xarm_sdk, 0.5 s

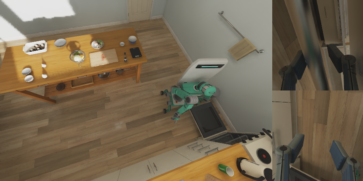R 463 -271 627, 45 3 -89, -89 -7 -45, 46. L 195 540 172, 94 24 -24, 23 6 97, 35. Base. Camera 522 -940 2128, -37 5 -93, 4 100 4
right.set_servo_cartesian([463.3, -270.7, 627.4, -153.2, -0.2, -85.5])
right.set_gripper_position(340)
left.set_servo_cartesian([195.0, 539.9, 171.5, 104.0, 0.0, 104.1])
left.set_gripper_position(256)
base.move(0.0, 0.0, 0.0)

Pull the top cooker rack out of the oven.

right.set_servo_cartesian([463.2, -270.6, 627.5, -153.2, -0.2, -85.5])
left.set_servo_cartesian([118.8, 520.2, 181.1, 105.7, 0.0, 104.1])
left.set_gripper_position(284)
base.move(0.2, -0.1, 0.0)
